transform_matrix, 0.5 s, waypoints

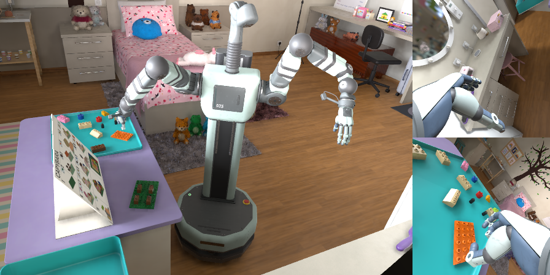R 145 -526 850, -2 -3 -100, -80 -60 3, 25, tips 14 14 91, 13 65 92, 6 36 62, -8 34 55. L 324 459 1041, 0 0 -100, -100 0 0, 81, tips 13 10 103, 18 -89 104, 3 -90 105, -11 -90 102. Base. Camera 1481 18 1688, -84 -7 -53, -12 99 6
right matrix: 0.600 -0.800 -0.019 0.145 -0.800 -0.599 -0.031 -0.526 0.014 0.033 -0.999 0.850; gripper: 0.025; thumb: 0.014 0.014 0.091; index: 0.013 0.065 0.092; middle: 0.006 0.036 0.062; ring: -0.008 0.034 0.055
left matrix: 0.000 -1.000 -0.002 0.324 -1.000 0.000 -0.001 0.459 0.001 0.002 -1.000 1.041; gripper: 0.081; thumb: 0.013 0.010 0.103; index: 0.018 -0.089 0.104; middle: 0.003 -0.090 0.105; ring: -0.011 -0.090 0.102
base: 0.000 0.000 0.000

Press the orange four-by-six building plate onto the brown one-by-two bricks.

right matrix: 0.559 -0.829 -0.021 0.128 -0.829 -0.559 -0.030 -0.526 0.013 0.035 -0.999 0.824; index: 0.014 0.065 0.092
